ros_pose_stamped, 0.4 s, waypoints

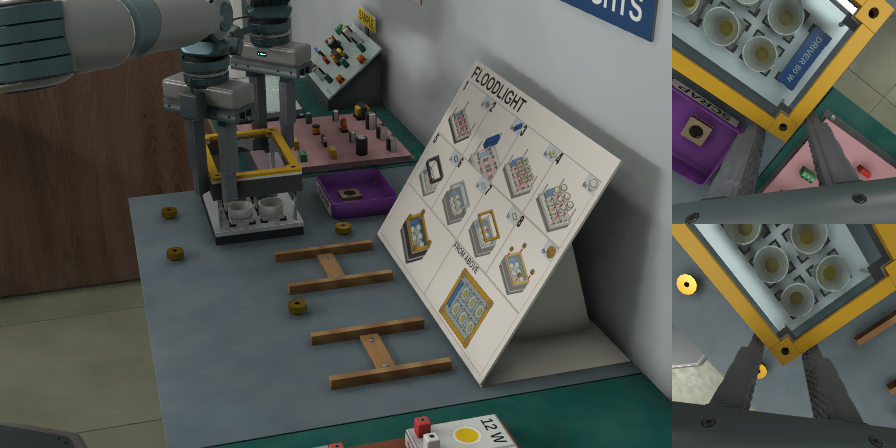R 562 50 92, 0 0 -100, 96 -26 0, 41. L 578 269 92, 0 -1 -100, -97 26 0, 41. Base. Camera 1112 -1189 657, -26 87 -42, 96 27 -2
right_pose: {position: {x: 0.5620, y: 0.0498, z: 0.0917}, orientation: {x: -0.795, y: -0.607, z: -0.002, w: 0.001}}
right_gripper: {position: 0.0407}
left_pose: {position: {x: 0.5781, y: 0.2693, z: 0.0918}, orientation: {x: 0.608, y: -0.794, z: 0.002, w: 0.003}}
left_gripper: {position: 0.0410}
base: {forward: 0.0000, left: 0.0000, turn_left: 0.000}

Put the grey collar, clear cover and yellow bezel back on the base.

right_pose: {position: {x: 0.5612, y: 0.0534, z: 0.0857}, orientation: {x: -0.792, y: -0.610, z: -0.007, w: 0.007}}
right_gripper: {position: 0.0399}
left_pose: {position: {x: 0.5783, y: 0.2653, z: 0.0860}, orientation: {x: 0.610, y: -0.793, z: 0.006, w: 0.006}}
left_gripper: {position: 0.0403}
